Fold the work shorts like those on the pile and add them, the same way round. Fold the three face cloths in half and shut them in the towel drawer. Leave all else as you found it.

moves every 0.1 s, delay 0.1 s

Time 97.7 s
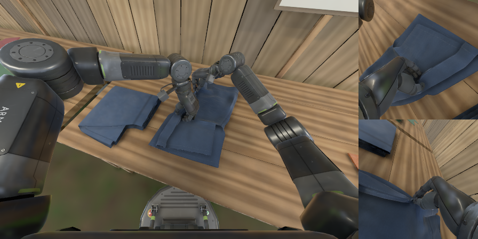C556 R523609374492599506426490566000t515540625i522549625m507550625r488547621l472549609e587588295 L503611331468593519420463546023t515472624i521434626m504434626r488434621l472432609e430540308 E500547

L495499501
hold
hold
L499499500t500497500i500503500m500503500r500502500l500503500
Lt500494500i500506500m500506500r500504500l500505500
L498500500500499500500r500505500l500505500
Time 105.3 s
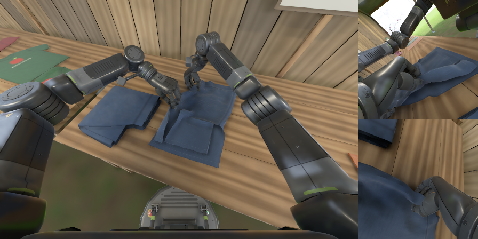C556 R520610375528593475431537562041t515518624i521574626m504573625r488575623l471574610e563569308 L494597334532593481419537546000t514458624i521449626m502450625r487453622l473451610e409560301 E500547

R499493499502500502500r500501499
R500492499502500502500l501502500
R500492499502500502500
R500492499
R500492499501500502500
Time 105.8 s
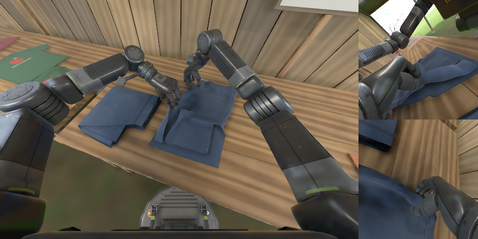C556 R519607375525594479430533563044t515517625i521576625m504576626r488577621l473579609e565569307 L494597334532593481419537546000t514458624i521449626m502450625r487453622l473451610e409560301 E500547

R500492499
R500494499
R500496498
hold
hold
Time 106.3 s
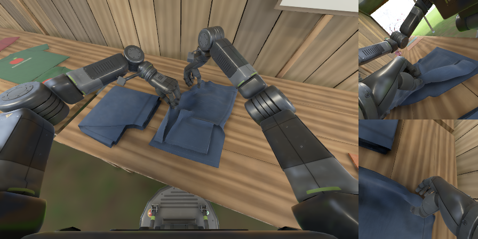C556 R519604375524595479429531563044t515517625i521576625m504576626r488577621l473578609e566569307 L494597334532593481419537546000t514458624i521449626m502450625r487453622l473451610e409560301 E500547

hold
R508491494502499502500
R517483488503499504500
R526475480505498505500
R530473473505497506500
R533476467506496508500e550511480
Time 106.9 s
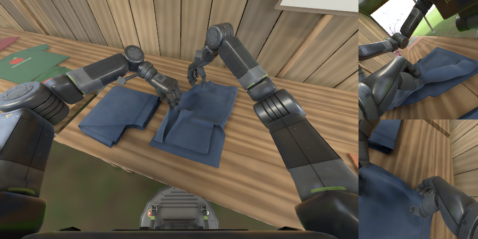C556 R524599371520597483427526563044t515517625i521576625m504576626r488577621l473578609e575571305 L494597334532593481419537546000t514458624i521449626m502450625r487453622l473451610e409560301 E500547

R533482463506495508500
R530490459505495507500
R526497455503494506500
R521501453502494505500
R518503452502494505500
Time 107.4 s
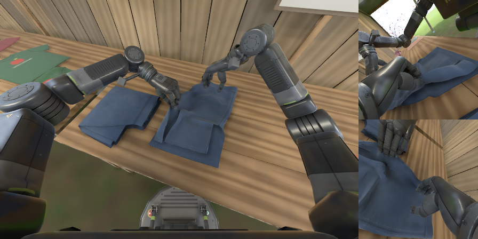C556 R539592354509599494420511559044t515517625i521576625m504576626r488577621l473578609e599579293 L494597335532593481419537546000t514458624i521449626m502450625r487453622l473451610e409560301 E500547

R516505451502495505500
R515508452502494505500
R512515459502494504500
R508521470501494503500
R505524482500495502500
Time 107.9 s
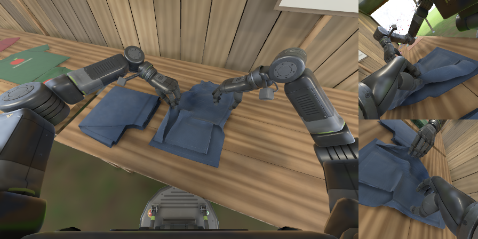C556 R547597330501600500413501550044t515517625i521576625m504576626r488577621l473578609e617586271 L494597335532593481419537546000t514458624i521449626m502450625r487453622l473451610e409560301 E500547

R502521492500497501500
R500514497
hold
hold
hold
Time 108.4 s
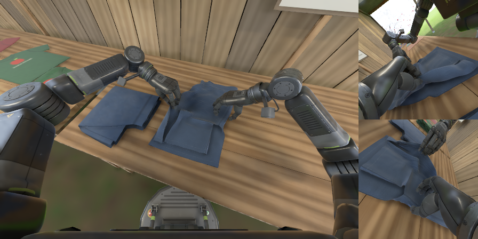C556 R548605327500600500412499547044t515517625i521576625m504576626r488577621l473578609e619588266 L494597335532593481419537546000t514458624i521449626m502450625r487453622l473451610e409560301 E500547

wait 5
R497502499
R494506499
R493509499500499499500
R494509500
R494508500
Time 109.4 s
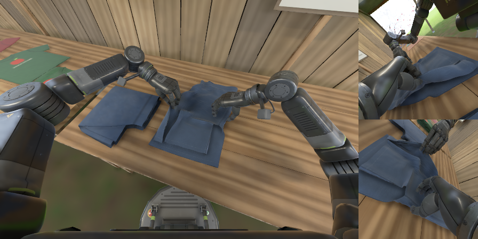C556 R547607327500600500411500546044t515517625i521576625m504576626r488577621l473578609e618589267 L494597335532593481419537546000t514458624i521449626m502450625r487453622l473451610e409560301 E500547

R494508499
hold
hold
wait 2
R500500499
hold
